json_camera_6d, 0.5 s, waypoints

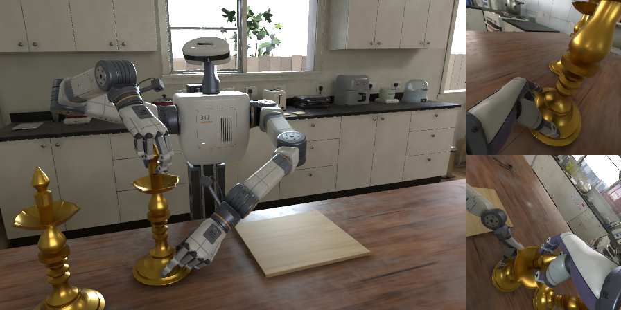R -177 22 743, 0 96 29, 76 19 -62, 35, tips 15 22 124, 24 72 126, 6 72 125, -10 41 64, -22 40 58. L -146 258 808, -71 62 32, 18 -28 94, 64, tips 18 6 125, 16 -100 126, 6 -45 64, -10 -43 57, -22 -41 52. Base. Camera 505, -2 -96 -29
{"right": {"position": [-0.177, 0.022, 0.743], "rotation": [0.651, -0.215, 0.728, 0.759, 0.188, -0.623], "gripper": 0.035, "thumb": [0.015, 0.022, 0.124], "index": [0.024, 0.072, 0.126], "middle": [0.006, 0.072, 0.125], "ring": [-0.010, 0.041, 0.064], "little": [-0.022, 0.040, 0.058]}, "left": {"position": [-0.146, 0.258, 0.808], "rotation": [-0.678, -0.730, -0.087, 0.180, -0.280, 0.943], "gripper": 0.064, "thumb": [0.018, 0.006, 0.125], "index": [0.016, -0.100, 0.126], "middle": [0.006, -0.045, 0.064], "ring": [-0.010, -0.043, 0.057], "little": [-0.022, -0.041, 0.052]}, "base": [0.000, 0.000, 0.000]}

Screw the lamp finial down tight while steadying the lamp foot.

{"right": {"position": [-0.178, 0.024, 0.742], "rotation": [-0.319, -0.265, 0.910, 0.948, -0.102, 0.303], "gripper": 0.026, "thumb": [0.015, 0.026, 0.124], "index": [0.024, 0.066, 0.126], "middle": [0.007, 0.067, 0.125], "ring": [-0.010, 0.041, 0.066], "little": [-0.021, 0.039, 0.059]}, "left": {"position": [-0.148, 0.264, 0.810], "rotation": [-0.682, -0.726, -0.086, 0.184, -0.284, 0.941], "gripper": 0.049, "thumb": [0.015, -0.005, 0.127], "index": [0.015, -0.090, 0.128], "middle": [0.006, -0.045, 0.064], "ring": [-0.010, -0.043, 0.056], "little": [-0.021, -0.041, 0.053]}, "base": [0.000, 0.000, 0.000]}
